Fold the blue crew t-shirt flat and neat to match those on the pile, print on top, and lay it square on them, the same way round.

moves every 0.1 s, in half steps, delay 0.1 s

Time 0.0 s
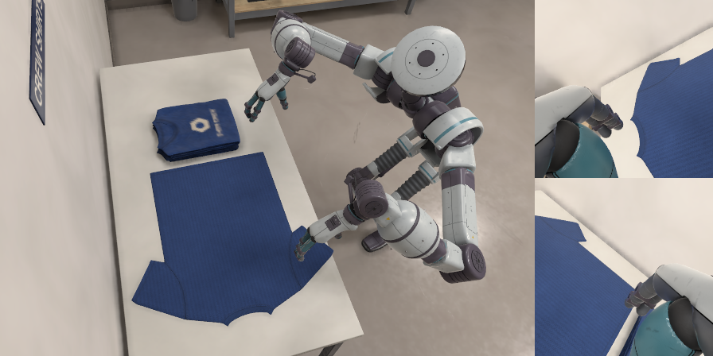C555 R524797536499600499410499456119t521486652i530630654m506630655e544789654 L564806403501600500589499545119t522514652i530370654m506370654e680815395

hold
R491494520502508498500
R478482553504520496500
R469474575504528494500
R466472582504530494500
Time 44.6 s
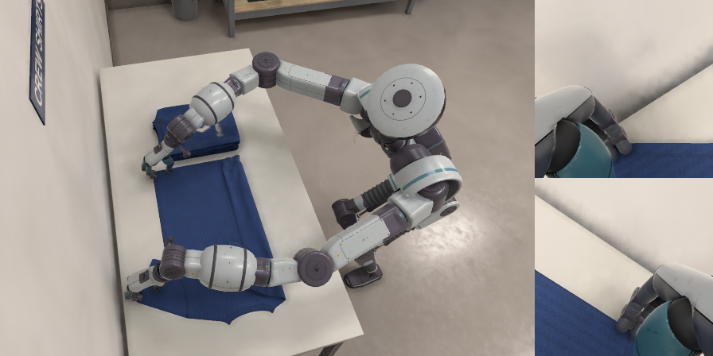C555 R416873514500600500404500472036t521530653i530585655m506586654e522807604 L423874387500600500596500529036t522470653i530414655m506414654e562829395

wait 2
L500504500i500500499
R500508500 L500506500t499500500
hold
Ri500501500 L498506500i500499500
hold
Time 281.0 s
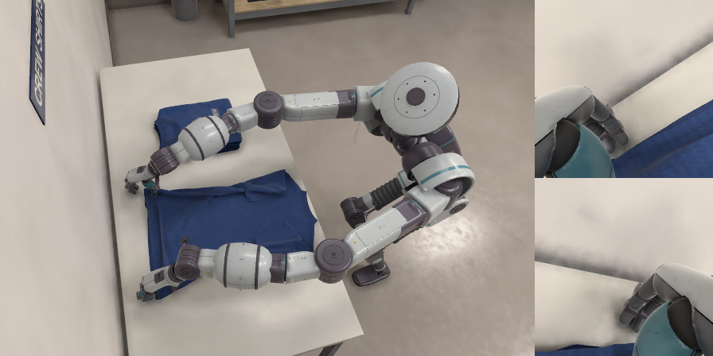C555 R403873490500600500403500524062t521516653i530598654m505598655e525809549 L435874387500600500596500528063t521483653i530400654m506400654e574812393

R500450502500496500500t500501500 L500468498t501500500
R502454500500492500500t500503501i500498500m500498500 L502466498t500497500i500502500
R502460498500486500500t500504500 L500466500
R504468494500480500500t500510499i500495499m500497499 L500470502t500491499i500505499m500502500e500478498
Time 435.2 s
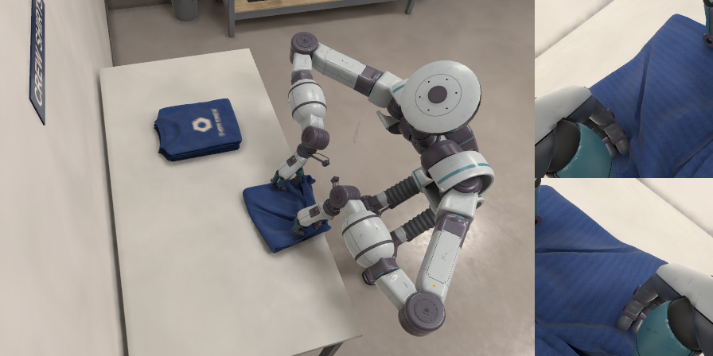C555 R551870504510600503408510462040t521531653i529589654m506593654e562798628 L567872453510600503597490523036t521469653i529415654m506411654e641819354

R508504504500500502500t500497500i500501500m500498500 L510506502500500502500
R510504506t500492500i500503500m500501500 L512506503t500506500i500495500m500498500
R510506506500500502500t500495500i500501500m500498500 L512506503498500502500t500503500i500498500m500501500
R508506504500500502500t500494500i500504500m500502500 L510508502t500505500i500495500m500498500
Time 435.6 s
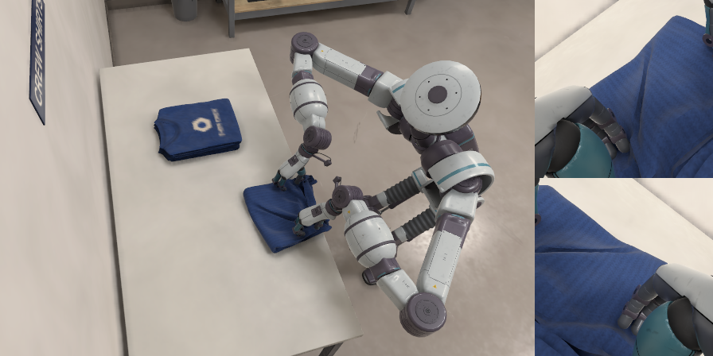C555 R552870504508600502408508462046t521526653i529592654m506594654e562798628 L569872454508600503597492524042t521473653i529411654m506409654e641820354

R508506504500500502500t500497500i501502500m500500501 L510508502500500502500i501497500m500499500
R508504504500502502500t500495500i501506500m500504500 L510506502t500507500i501494500m500495500
R508504504500502502500t500498500i500503501m500501500 L510506502498500500500t500504500i500496500m500498500
R508506504500500502500t500495500i500506501m500504500 L508508504498500500500t500507500i500494500m500496500
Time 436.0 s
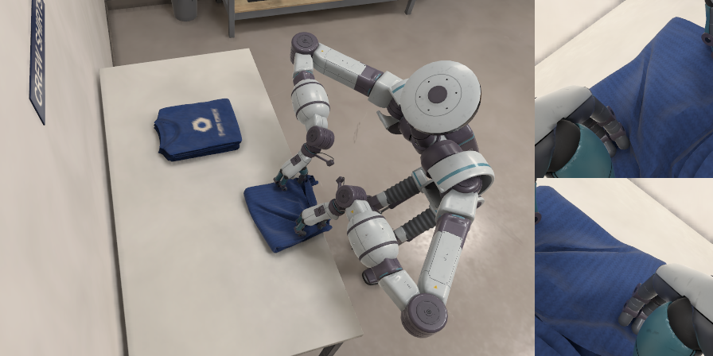C555 R554870505505600502408506462055t521521653i530596654m506596655e562798629 L571872454505600502597495524051t521478653i530406654m506405654e643820354

R508506504t500498500i500503500m500502500 L508508504
R508506504500500500500t500495500i500506500m500505500 L508508502500500500500t500509500i500493500m500494500
R506506504500500502500t500498500i500503500m500502500 L508508502500500502500t500507500m500497500
R506506504t500494500i500506500m500504500 L508508502t500510499i500492500m500494500
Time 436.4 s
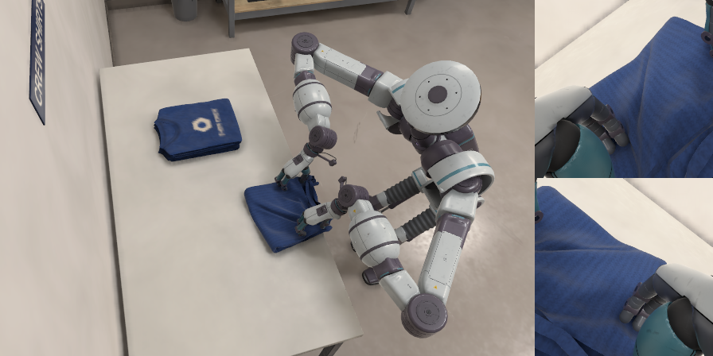C555 R555871505503600501408504462063t521518653i530601655m506601654e563799630 L572872454503600501597497524061t522482653i530401654m506400654e643821354

R508506504500500500500t500496500i500504500 L508508502500500500500t500508500i500494501m500496501
R508506504500500500500t501492500i500506500m500505500 L508508502t499512500i500491501m500494501e500498502
R506506504t501489500i500508500m499508500 L508508504t499516500i500488500m500491501e500494498
Rt501486499i500511499m499511499 L506508502500502498500t499521499i500484499m501487500e500500502
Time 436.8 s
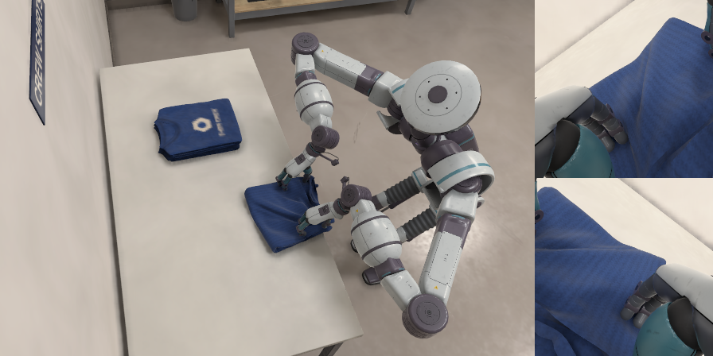C555 R557871506502600500408502462075t521511653i530607655m506607654e563800630 L574872455501600501597499524068t522484653i530397655m506396654e643821353

Rt500484499i500514499m500513500 L504508500t499526498i501480498m501483499e502502500
Ri500516498m500515499 L502508500500500498500t499531497i501476497m500480499
Rt500493500i501516498m500515499 Lt499536495i501471496m500476499
Rt500494501i501514498m500515499 Lt500541491i501466494m500479498
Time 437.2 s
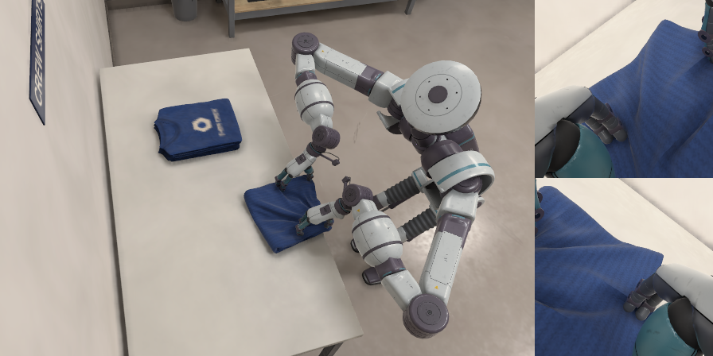C555 R557871506502600501408502462109t522494652i530624654m506623653e563800630 L574872455500600500597499523083t522490654i530392655m507381654e644820353

Rt500494500i501512497m500514499 Lt500543488i501463489m500477497
Ri500506497 Lt500543487i502461488m499482497
Ri500501499m500503500 Lt500542487i502460488m499493499
R500502500i499497501m500499501 Lt501542486m499499500
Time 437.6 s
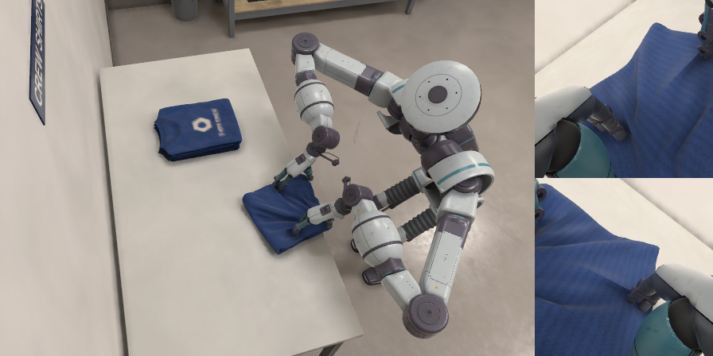C555 R557871506502600501408502462119t521488652i531636651m506638653e563800630 L574872455500600500597499523098t523494655i529392656m507359652e644821353

Ri499494502m500497501 Lt500544485i502462490m499502501
Ri499491503m500495501 Lt499545484m499504501
Ri500490503m500494501 Lt500547482i502462490m499505501
Ri500490503m500494501 Lt499549480i502462490m499506501
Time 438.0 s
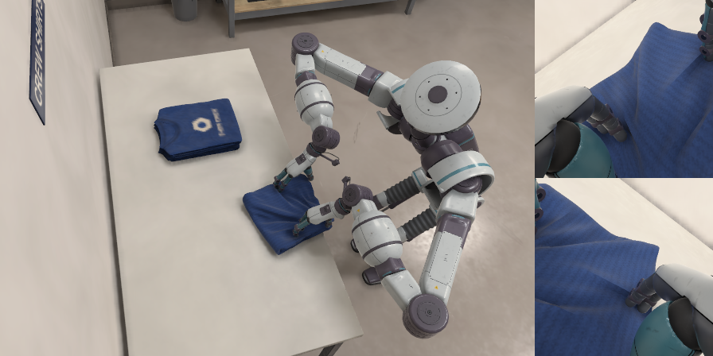C555 R557871506502600501408502462119t521488652i530630653m506635653e563800630 L574872455501600501597499523097t525495656i529393656m506363653e643820353

Ri500490503m500495501 Lt498550478i502462490m500506501
Ri500490503m500495501 Lt498499501i501491497m500507502
Ri500491502 Lt498476513i500504502m500508502
Ri500492502 Lt499474513i499513506m500508502
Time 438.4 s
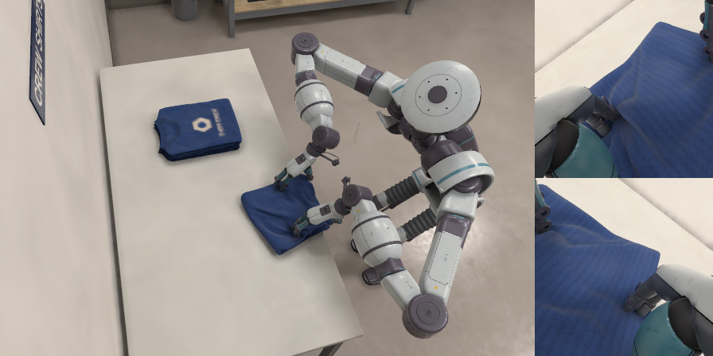C555 R557871506501600501408502462117t521488652i530621656m506628654e563800630 L574873455501600500597499523119t522535643i531356647m505367654e643821353

Ri500493501 Lt499484506i499514506m500508501
Ri500494501 Lm500507501
Lt500497501i500506503
Rm499501500 Li500505502
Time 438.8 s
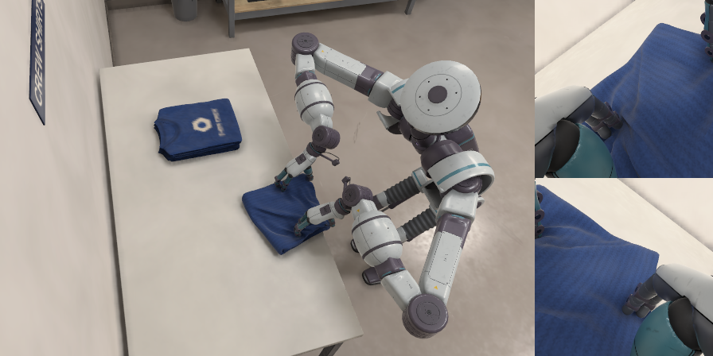C555 R557871506501600500408501462114t521488652i529617656m506626655e563800630 L574872455500600500597500523119t521513652i530369653m505372654e643821353

hold
Lm501504501
Rm500502500
Lm501503501
Rm500502500 Li499502501
Rm500502500 Lm500502501
hold
Rm499503499 Lm500502500
Lm500501500
hold
Rm500502500
Li500501500
Lm501501500
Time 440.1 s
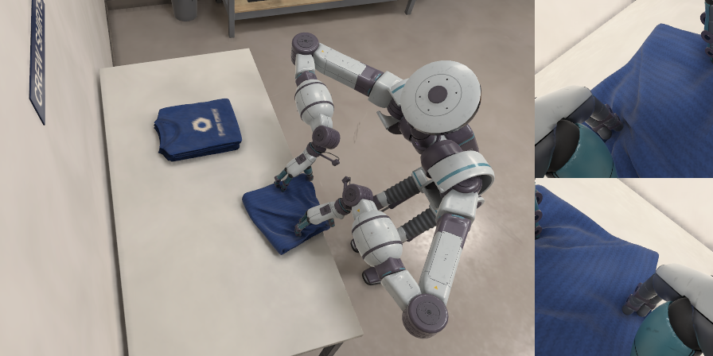C555 R557871506501600500408501462115t521488652i529617656m506629654e563800630 L574872455500600500597500523119t521512652i529373654m506373655e643821353

Ri501496501
Rm500501500
Lm500500501
Li500502500
R498502500502500494500i500497500 L498502498502500492500i500504501
R498500500503500488500e500488496 L496500498503500486500i500505501
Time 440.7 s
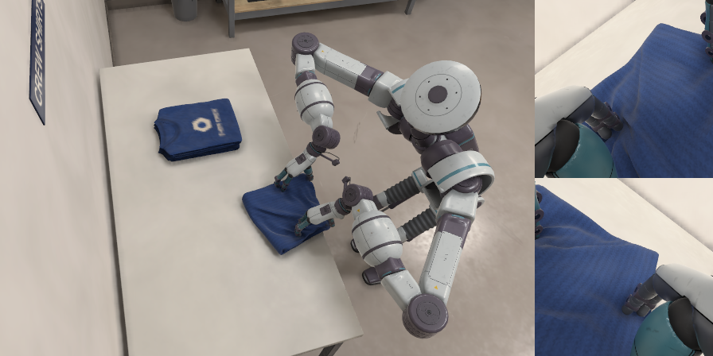C555 R557871506501600500408502462115t521488652i530618657m506629654e563800630 L575872455501600500597499523119t521512652i530373654m506372655e643821353

R496498498505500484500 L496498498505500484500i500506502
R496496498505500484500i500497501 L496496498507500484500i500507502
R498496498505500486500i500496501 L496498498507500484500i500507502
R498496498503500488500 L498498500505500486500i500507502
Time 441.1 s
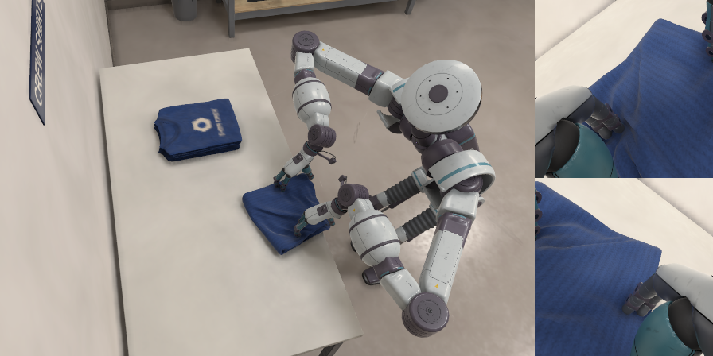C555 R557869506510599503408511462116t521488652i530618656m506629654e563797630 L574871455509600503597490523117t521512652i530378655m506372655e643818354

R500500498504500490500 L498502500504502490500
R502502500502502494500m499500500 L496504498502504492500
R506504498502504498500i500498500 L496506496502506496500m500500499
R506504498500506498500 L496506494502508496500
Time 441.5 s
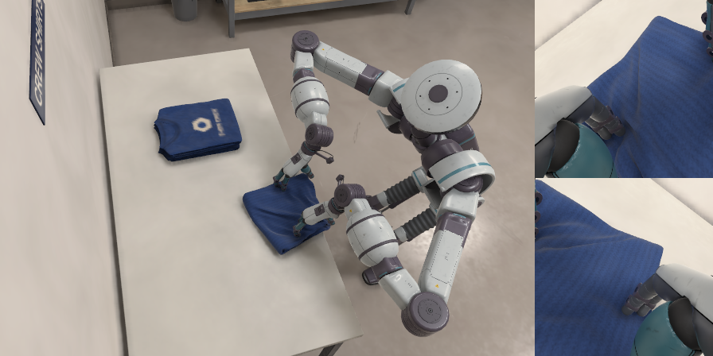C555 R557868506515599504408515464115t521488652i530617657m506629654e563796629 L573870454514599504597486522114t521512652i529382657m506373655e642817354

R506504498500508498500 L494506494502508496500i501501500m501497500
R506504500502508498500 L492506494500508496500i501500499
R508504498502508498500m500499500 L492506492500508498500i501498499m500496500
R508504496502508498500i501497501 L490506490502508498500
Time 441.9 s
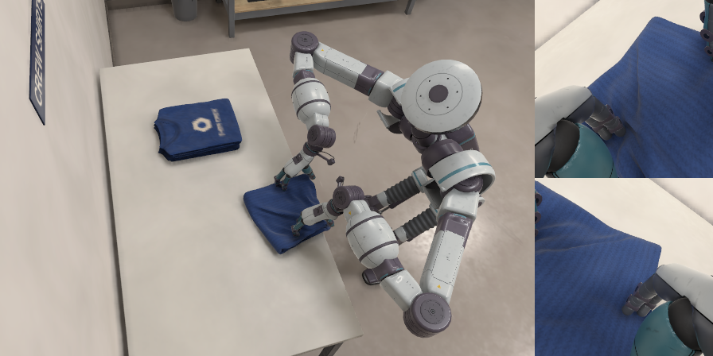C555 R558869506515599503406515469115t521488652i529616656m505629654e562797628 L572870453514599503598485516114t521512652i530382656m506374655e644817353

R508504496502508498500 L490506490502510496500i500499500m500495500
R510504496500510498500i500498501e491496486 L490504490502510496500i499500500
R510504496500510498500m500500501e491494484 L488504493500510498500i499501500
R508504496502510498500i500499500 L488506493500508498500m499496500
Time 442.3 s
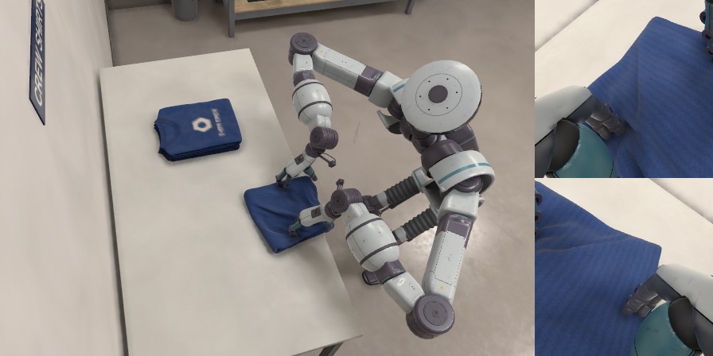C555 R560869505515599502404515475114t521488652i530616657m506628654e560796625 L570870451515599502598485509115t521512652i530381656m506373655e646817352

R506504496502508498500i500499500 L488506491502508496500i500502501m499495500
R506506496502508498500i501501499 L488506491502510496500i500503501
R506504496500508498500i501501499m500499500 L488506493502510498500
R506504494500508498500i500501500 L488506493500508498500e504494498
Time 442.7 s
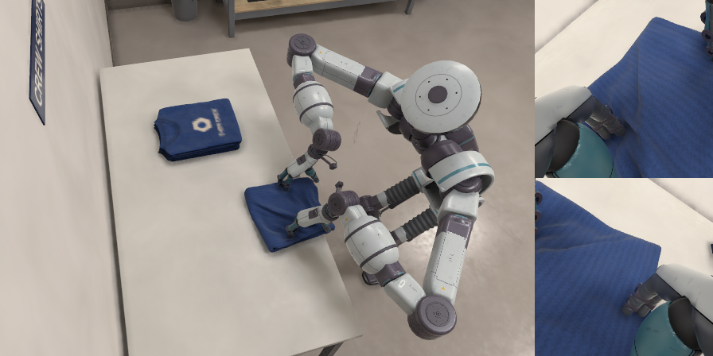C555 R561869504515599501403515481115t521488652i530617656m506629655e558796622 L568870450515599501599485503115t521512652i529382656m506372655e647817351

R506504494500508498500i500500501 L490506492500508496500i500501500m500496499e502492498
R504504496502508498500 L490506492500506496500
R504504496502506496500i500499500 L490506494502506498500
R502504496500506498500i500500499 L492506494502506498500
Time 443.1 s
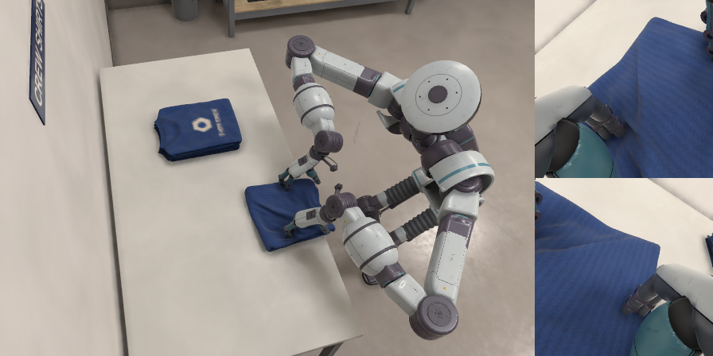C555 R562869503515599500402515487115t521488652i530618657m506629655e557796619 L566870449515599500599485498114t521512652i529383656m506372654e648816351

R502504496i500502499
hold
L498504500
Rm500498500 Lm499496500
hold
Ri500499500 L498506500
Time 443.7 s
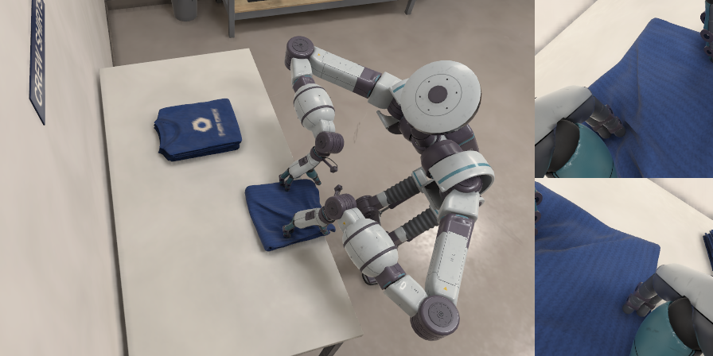C555 R563869503515599500402515489115t521488652i529618656m506628654e556796618 L565870448514599500599486496115t521512652i529383656m506371654e648816351

hold
Lm500497500
Ri500499500
Ri500498501
R500500500i500497501 L498500500
R500494500 L498496500i501501500
R500488500 L498488500
R500482500i501499500 L500482500m500498500
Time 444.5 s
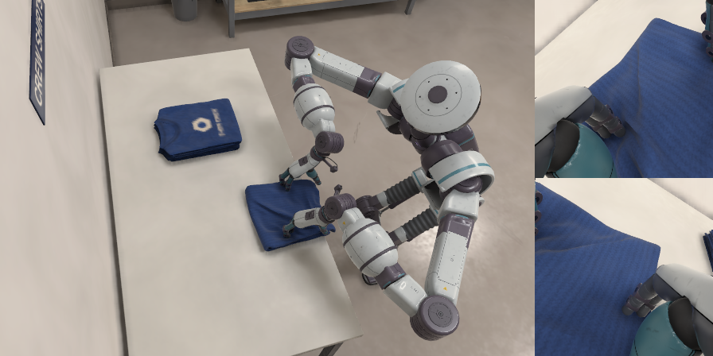C555 R563868503515599500402515489114t521488652i529617657m506627654e556795618 L565870448515599500599485496115t521512652i529383656m506370654e648816351

R500478500i501502500m500501500 L500480500i500499500m500499500
R500478500i500510498 L500480500i500492499m500502500
R500482500i500511498 L500480500i500490498m500503500
R498484500i500508498 L500482500i500492498
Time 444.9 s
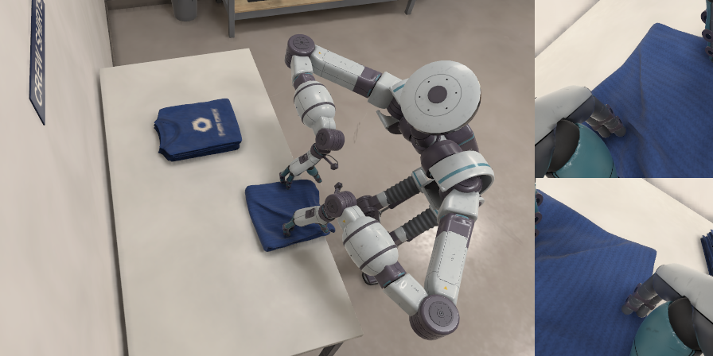C555 R563864503515599500402515489116t521488652i530620656m506628654e557793619 L565866448516599500599484496117t521512652i530380656m506369654e648815351

R498488500 L500488500
hold
hold
hold
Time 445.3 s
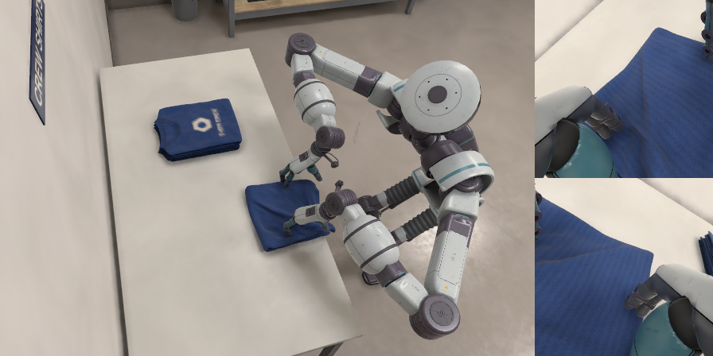C555 R563862503516599500402515489119t521488652i530628654m506628654e557792619 L565863448516599500599484496119t521512652i530372654m506371654e647813351

R494486502502498502500t500501500m500499500 L496486496500498502500t500499500i500501500m500502500
R486468507502498506500t500502500i500499500e506474510 L494470490500494506500t500498501i500502501
R480456511500496510500 L493458484500492508500m500502500
R479456515500496510500t500501501m500498500 L493456480500490510500t500497501i500502500m500502500
R473464521500496510500i500502499 L489462474501490512500t500497501i500501500m500501500
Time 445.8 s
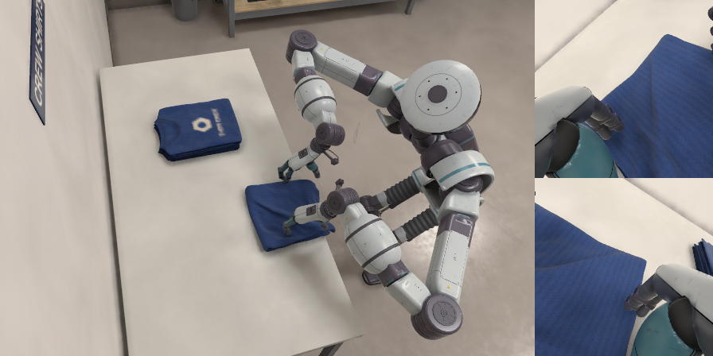C555 R560856504512599501402512487115t522490652i530623655m506627654e558788621 L564858446512599501599488499117t522511653i530374655m506373654e649811350

R467474525500496510500t500502501i500504499 L487468469499488514500t500491502i500504501m500502500
R463480530500494510500t500503501i500506498 L484476465497488514500t500499500i500501500m500503500e526488489
R459482534498494508500t500507501i500502499m500498500 L484480461497488514500t500496501i500504501e531488487
R456484540496496508500t500501500i500501499 L484482455497490516500t500504499i500498499
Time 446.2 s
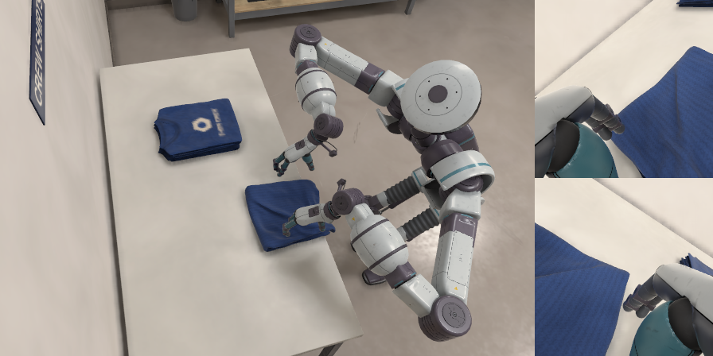C555 R553850509505600502401505484113t522491653i530624655m506626654e563787628 L561851440503600501600497507107t522504654i530378655m506376654e654809348

R454486544496496508500t499500500i500503499 L484482451495490516500t500500499i500501499m500503500
R452488550498494510500t500507501i500500499m500496500e547512564 L486488445495488516500t500498500i500501500m500502500
R446488554498494510500t500501499i500505498m500498500e553508568 L483492443497488516500t500502499i500500499
R445490559496496508500t500499499i500504498 L486494445497490514500t499499499i500502500m500502500
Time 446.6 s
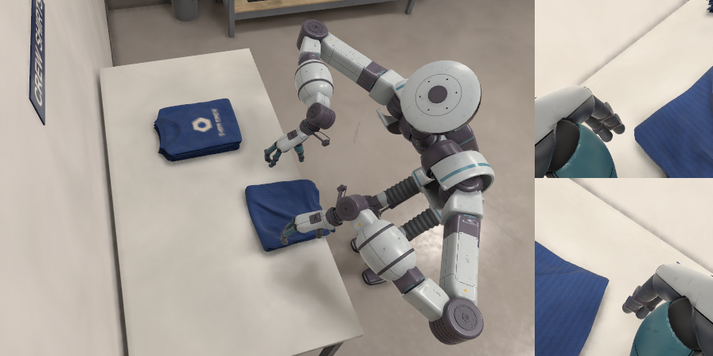C555 R543847518498600500402499480105t521495654i530619657m506623654e572789640 L557847430491600498598509515106t522505654i530379655m506379654e661808346

R445492563496496508500t500496499i500506498m500499500 L486496447497492512500t500498500
R443492565496496510500 L486496453496492510500t500488501i500507501m500505500e532494495
R443494567496496510500t500501500 L490500460496494510500t500498500i500502500m500502500
R445496566496496508500m500499500 L495498476t500494500i500504500m500503500
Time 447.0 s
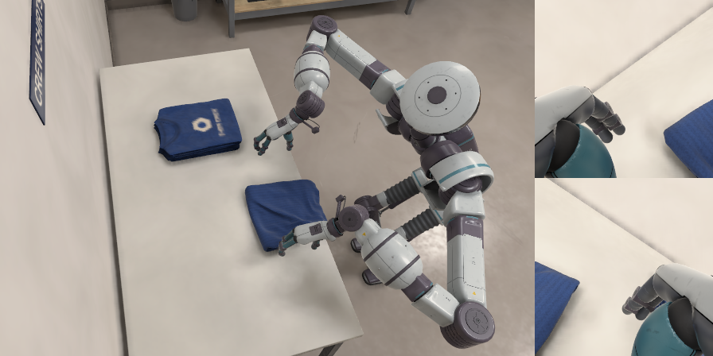C555 R531845531492600498403492477105t521495653i529618657m506621654e584793653 L553846418483598496596518521099t522501654i530382655m506381654e669809344

R445498566498496508500t500504500i500507498m500498500 L500502490498498502500t500504499i500498499m500499500
R447498564498496508500t500511502i500501500m500495501 L498500498
R451500560498496506500t500501500i501506498m500498500
R456500554498496506500i501502498 Li500499500
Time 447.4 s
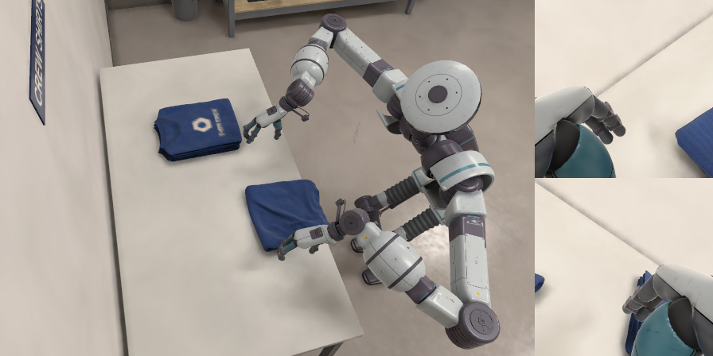C555 R520844545487599497405486474099t522500654i529619657m506618655e596797662 L553846415480598494595521523097t522500653i530383654m506382654e672809344

R464498546498498506500i500498498 Lt500501500
R479500529t500502500i500505499m500499500
R492500510t500499500i500508498m500501500
Ri500504499m500501500
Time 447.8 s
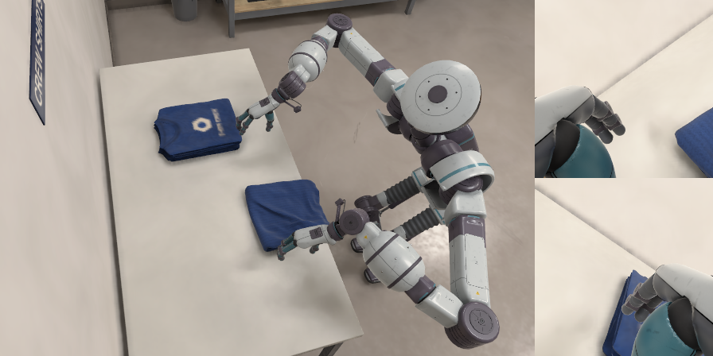C555 R513844555484599496405483472100t521499654i530620656m506618654e602799667 L552846415480598494595521523100t521502653i530382654m506382654e671809344

Ri500499499m500501500
Ri500498500
Ri500497500
Ri500496500 B494500500
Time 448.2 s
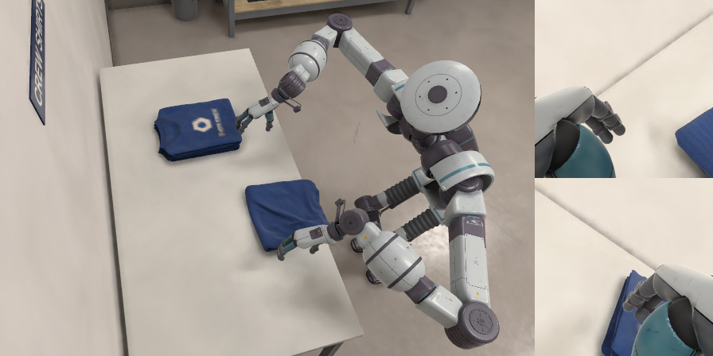C555 R512844555483599496405483472103t521497654i530623655m506618654e602799667 L552846415480598494595521523100t521502653i530382654m506382654e671809344

B483500500
Rt500504500m500498500 B470500500
Rt500513501i500495501m500495500 B459500500
Rt500499500i500500499m500499500 B449501500
